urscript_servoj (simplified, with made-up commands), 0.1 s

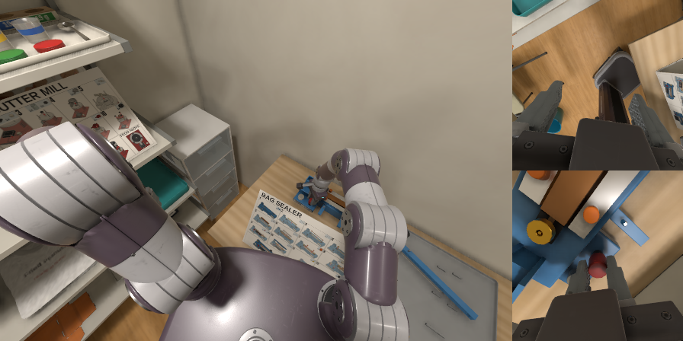R joints -4 60 21 73 0 26 70, 509 -157 78, 0 0 -100, -91 -42 0, 26. L joints 63 -17 28 119 0 50 -35, 172 411 391, 0 1 -100, 48 -88 0, 94. Torso joints 798. Base. Camera 14 17 906, 59 13 -80, 22 -97 0
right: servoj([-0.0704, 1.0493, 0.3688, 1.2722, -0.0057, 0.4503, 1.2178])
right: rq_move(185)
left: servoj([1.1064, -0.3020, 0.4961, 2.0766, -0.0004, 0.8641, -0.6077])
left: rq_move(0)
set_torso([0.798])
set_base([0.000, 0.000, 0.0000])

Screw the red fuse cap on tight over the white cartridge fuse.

right: servoj([-0.0664, 1.0512, 0.3717, 1.2659, 0.0143, 0.4536, 1.6844])
right: rq_move(255)
set_base([0.000, 0.000, 0.0001])
